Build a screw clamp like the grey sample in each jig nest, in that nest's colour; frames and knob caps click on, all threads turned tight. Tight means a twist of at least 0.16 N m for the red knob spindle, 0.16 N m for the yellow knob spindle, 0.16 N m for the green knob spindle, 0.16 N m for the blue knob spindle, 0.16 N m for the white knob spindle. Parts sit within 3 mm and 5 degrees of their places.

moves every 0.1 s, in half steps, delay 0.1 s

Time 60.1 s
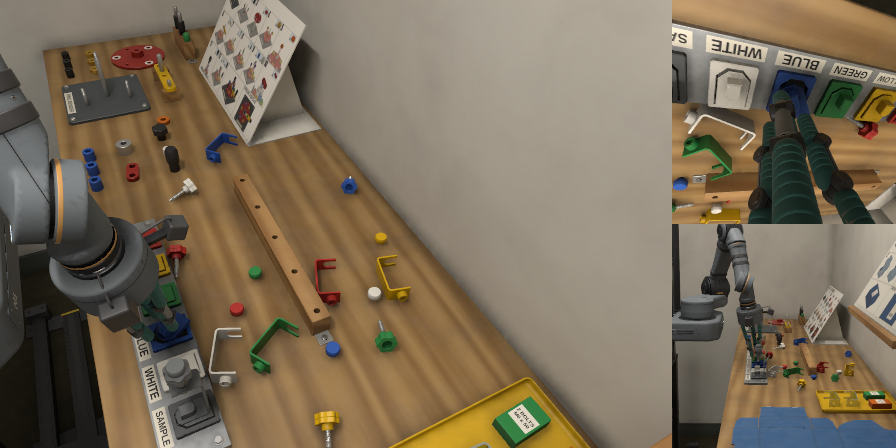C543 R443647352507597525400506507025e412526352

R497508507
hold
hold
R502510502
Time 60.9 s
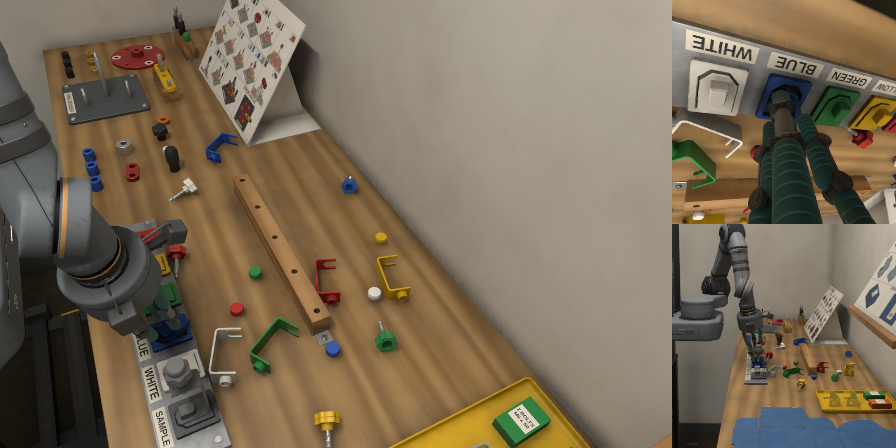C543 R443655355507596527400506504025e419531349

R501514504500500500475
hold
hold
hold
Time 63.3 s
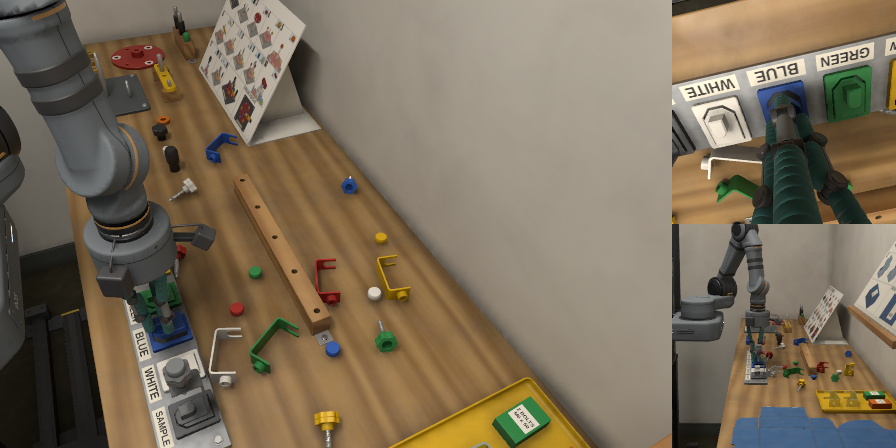C543 R442654357500600500416500554017e423524363

R500502500
R500506500
R500510500e500510498
R500510500
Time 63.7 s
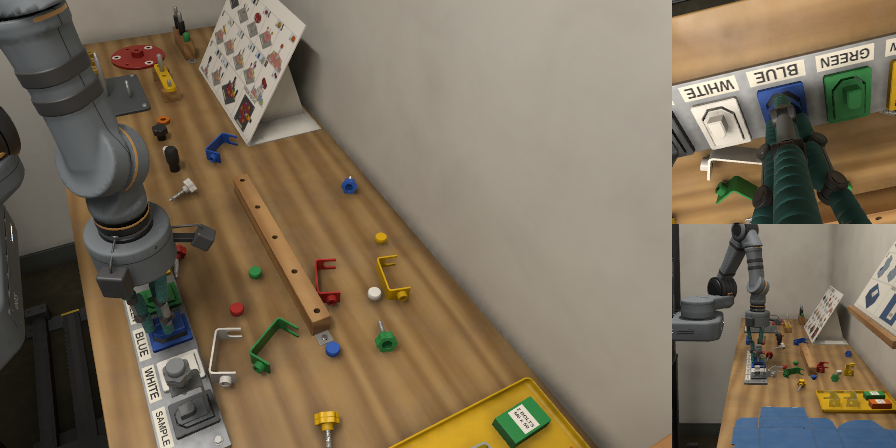C543 R442654357500600500416500554017e423525363

R498510498
R500510500
R500512500
R500512500e502508500
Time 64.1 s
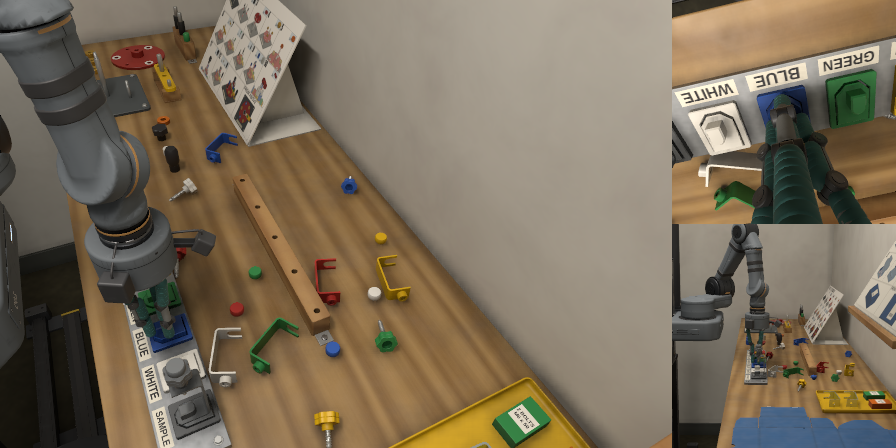C543 R442657357500600500416500554017e424527362

R500508500e494508501
R500500500e500500500
hold
hold
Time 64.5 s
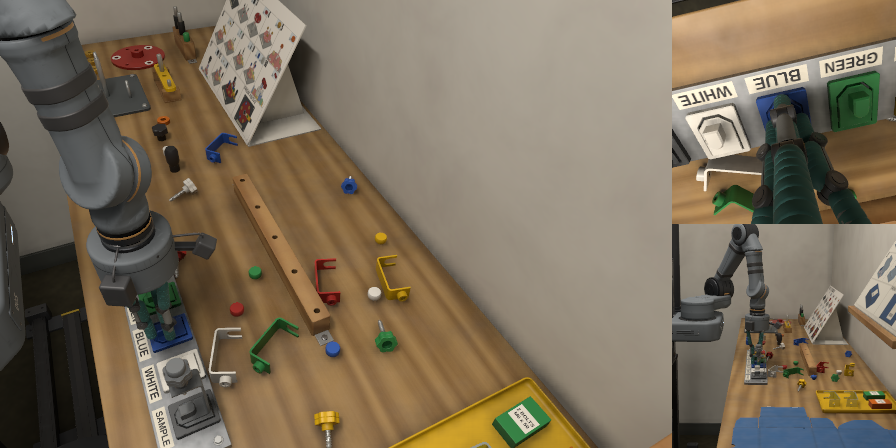C543 R442658357500600500416500554017e425528362

hold
hold
hold
R500500500500500500512
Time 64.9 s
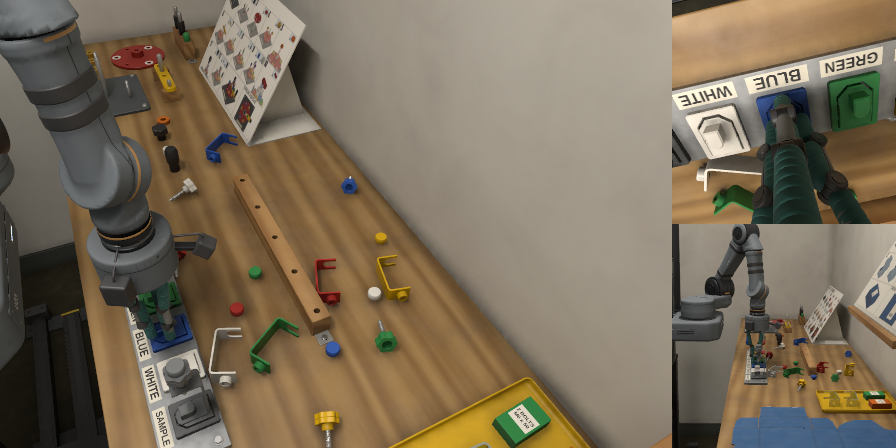C543 R442658357500600500416500554017e425528362

hold
hold
hold
hold
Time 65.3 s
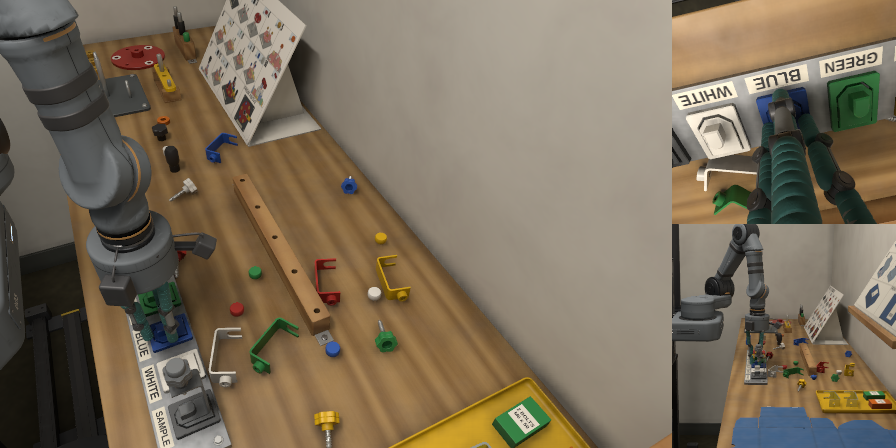C543 R442658357500600500416500554029e424528362

R502490500500496500500
R502472502500486500521e467484511
R507468503500462498500e456488513
R509476509497430496500
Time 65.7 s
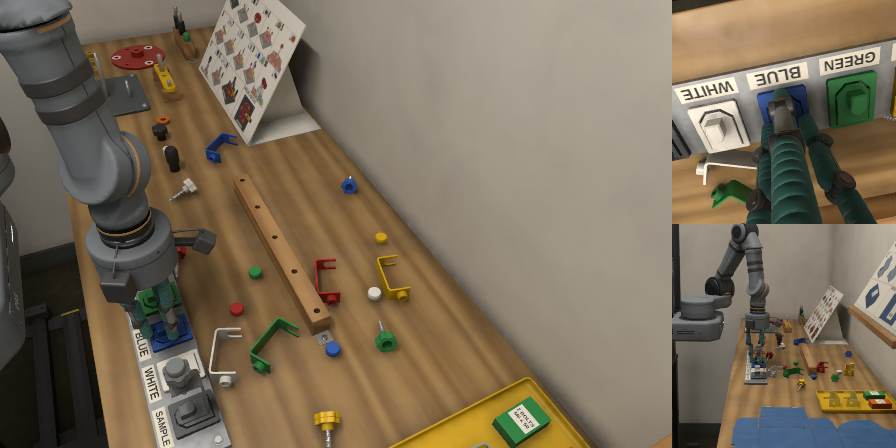C543 R442655357500600500413500550029e421526363

R516486514495406497500
R525492516495396497500
R527492518493394497500
R526492520493392497500
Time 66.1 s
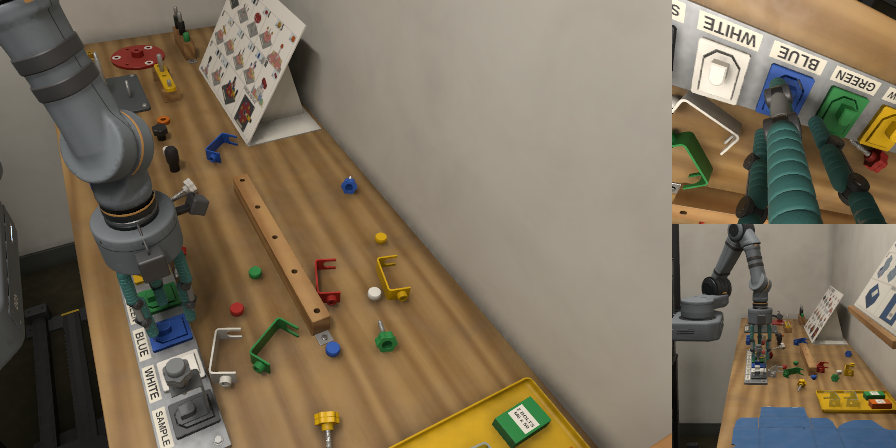C543 R446652359503600499401503489050e417525367

R528494522494392499500
R530496522492394499500
R532496521492392499500e500506514
R532496523492392499500e502506514
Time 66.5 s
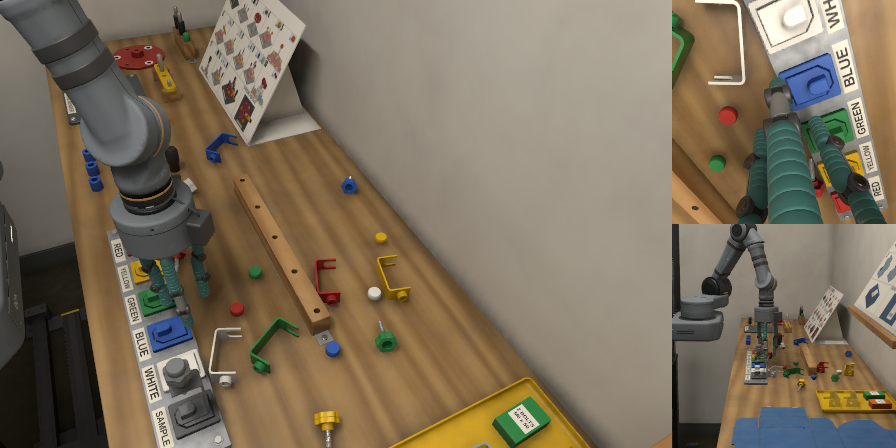C543 R452650364506600497440501420050e418525370

R532496525490394500500
R534498525488394500500
R536498525488394500500
R536496525488394500500
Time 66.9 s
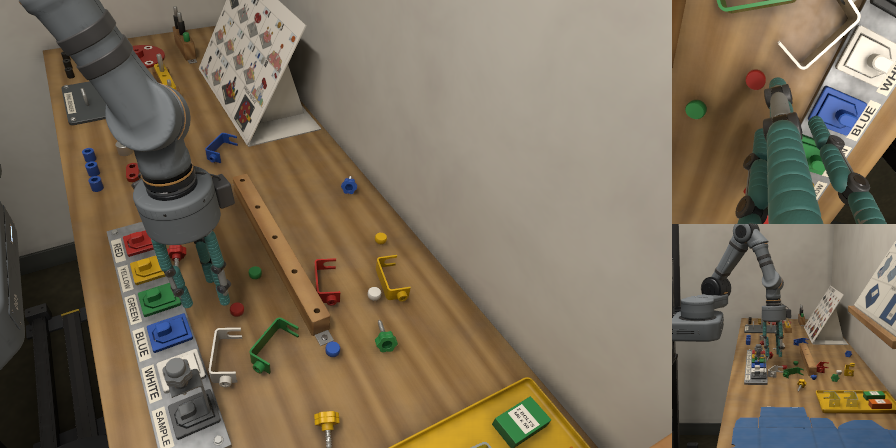C543 R460649370510599494525492404050e421526375

R537496527486394502500
R537498528484394503500
R539498528484394503500
R539496528484394503500
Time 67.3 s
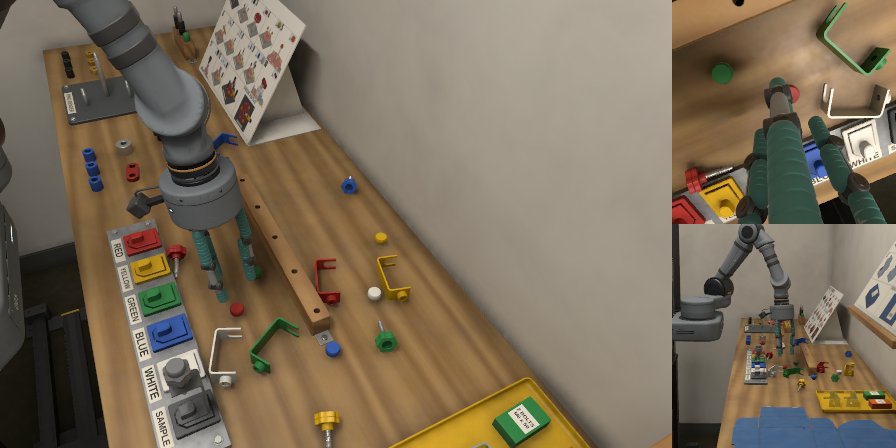C543 R468649375513599493586485452050e425527379

R539496528482396503500
R539498530483396505500
R542498532481396505500
R546498531481396505500e523508517
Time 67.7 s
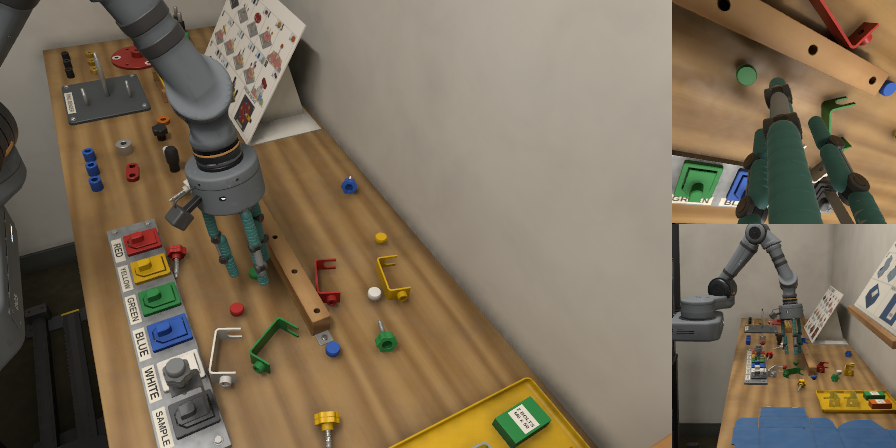C543 R476648382516598491595487530050e431527382

R546498533481396505500
R546498535479396505500
R550498536479398505500
R555500540477398506500
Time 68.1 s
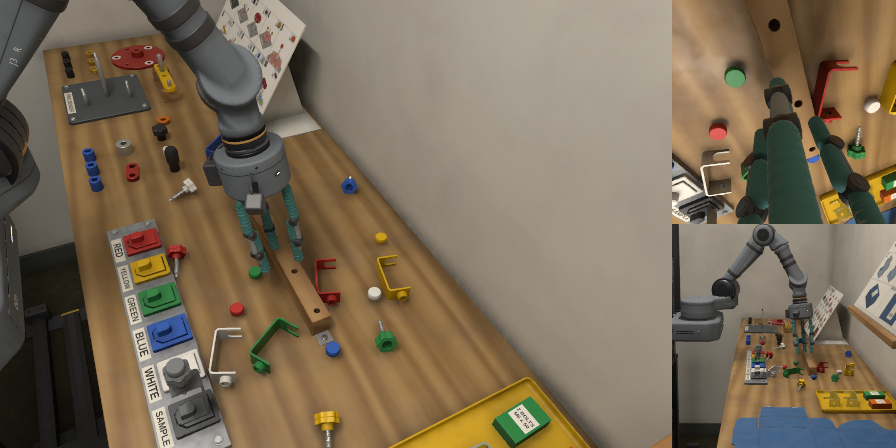C543 R485648388519598489554499584050e436529385

R557502539481410505500
R557506539485430505500
R548512531492462501500
R529518518500494500500
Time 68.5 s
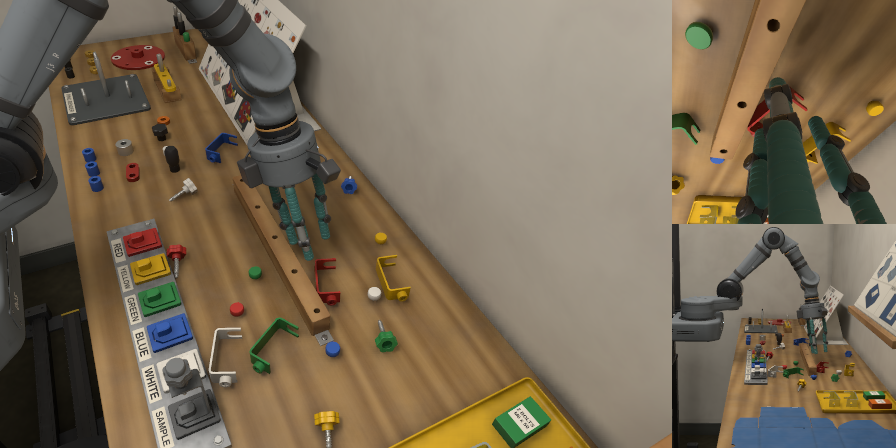C543 R497648396522597488492514599050e445533389

R513514506504508499500
hold
R500500498502502498500
hold
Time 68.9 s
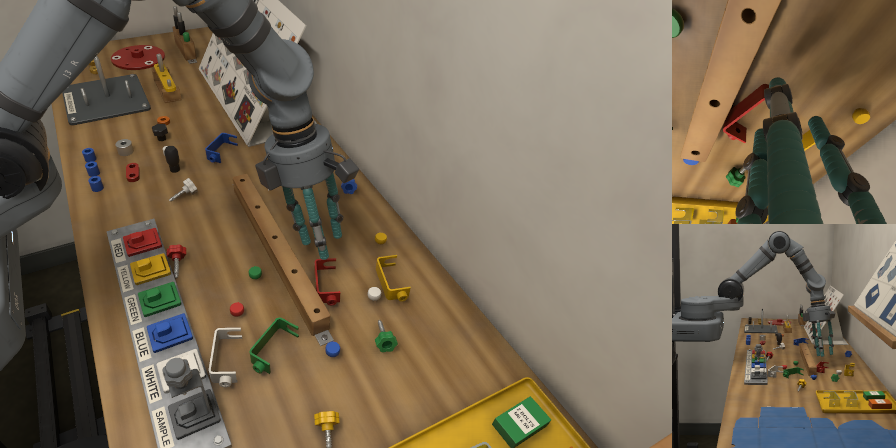C543 R501651399522597488490514599050e449536391

hold
R500502500
R502510500
R504520499500500500470
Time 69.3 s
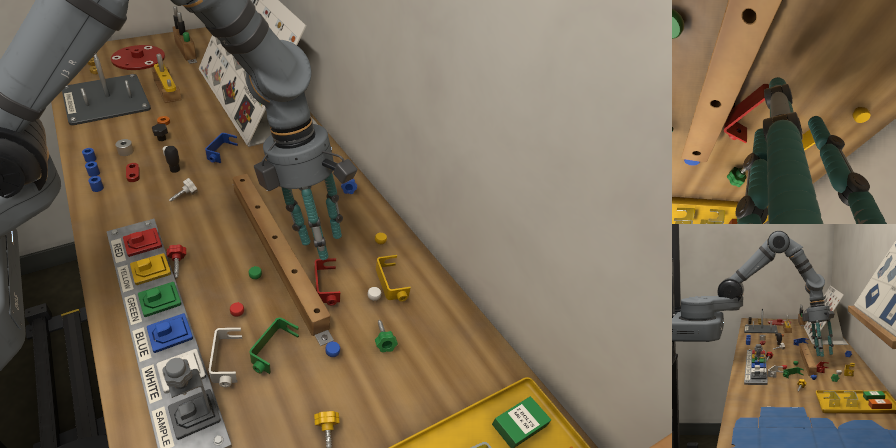C543 R501651399522597489490514599050e449536391

R508530499
R510538496
R510536496
R508530497
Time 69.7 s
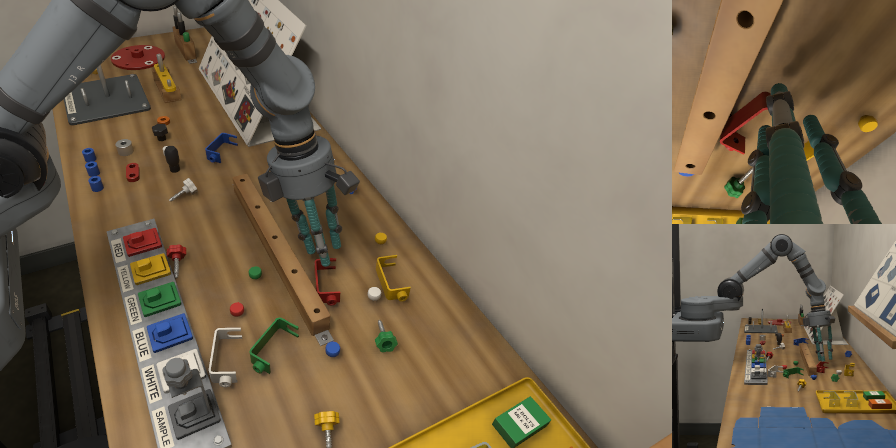C543 R503658398522597489491514599030e453541392

R504520497
R502510500500500500480
R500504500
hold
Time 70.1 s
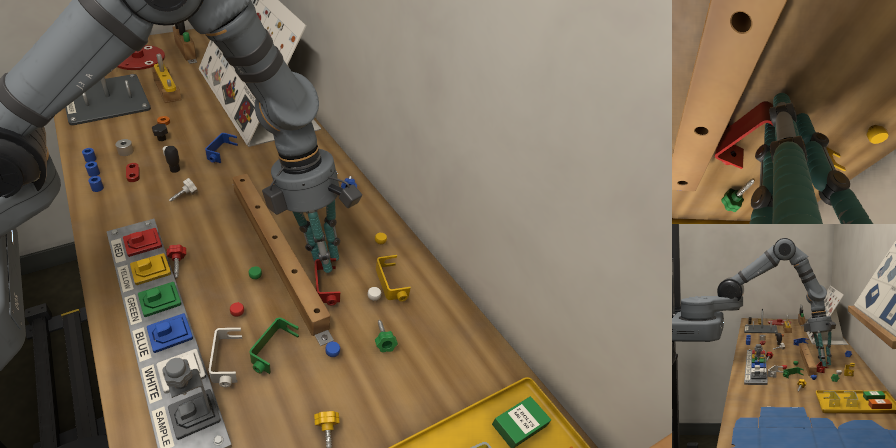C543 R504662398522597489490514599019e455543392

hold
hold
hold
hold
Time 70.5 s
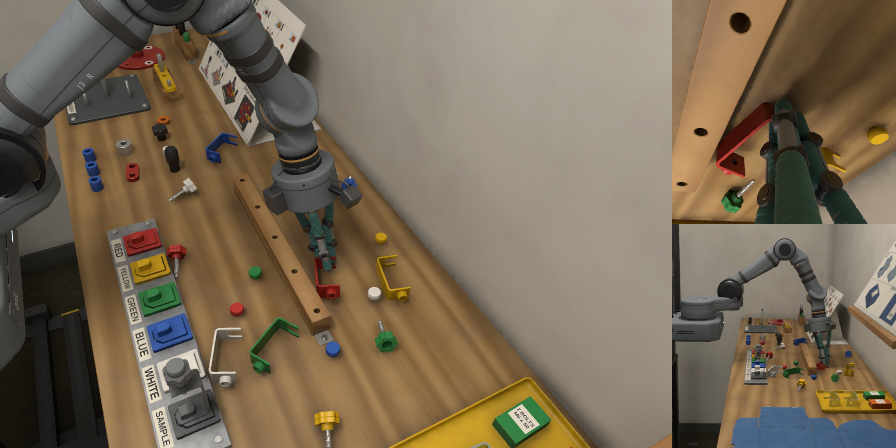C543 R504662398522597489490514599008e455543392

hold
R502496500
R505482505502500500500
R508468515508500501500
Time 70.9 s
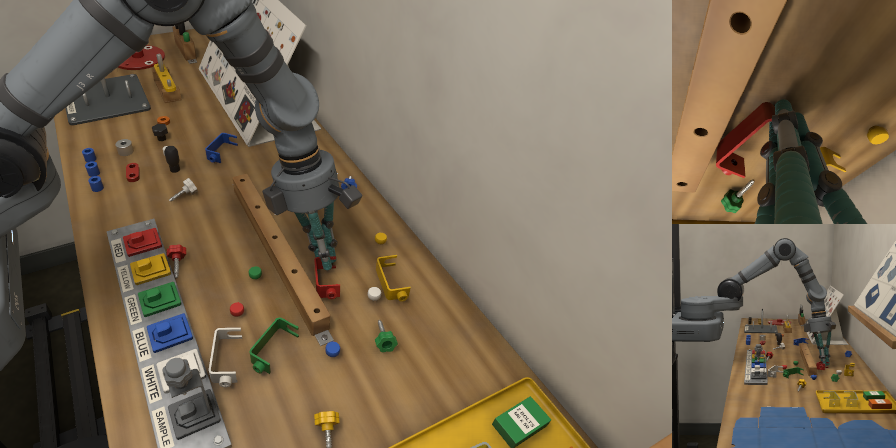C543 R504662398522597489491514599007e455543392

R522474535516500501500
R535488551521500503500
R529504544517500503500
R516514524
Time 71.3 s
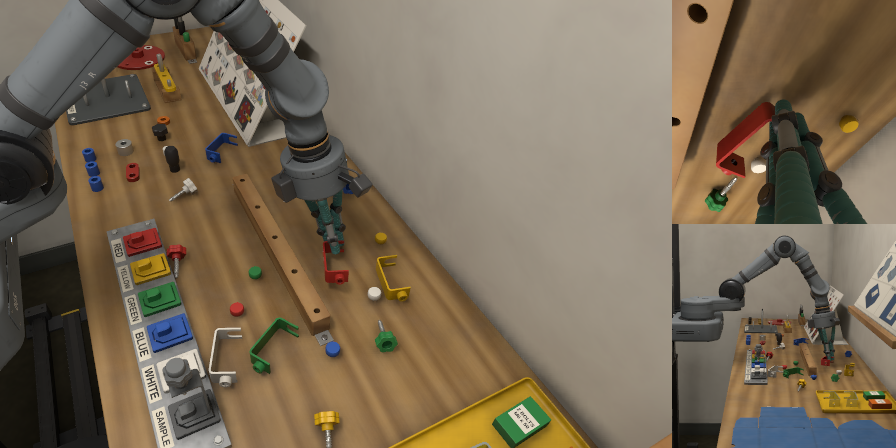C543 R508657404521598498491504599007e457541390

R506510509
R500504502
hold
hold
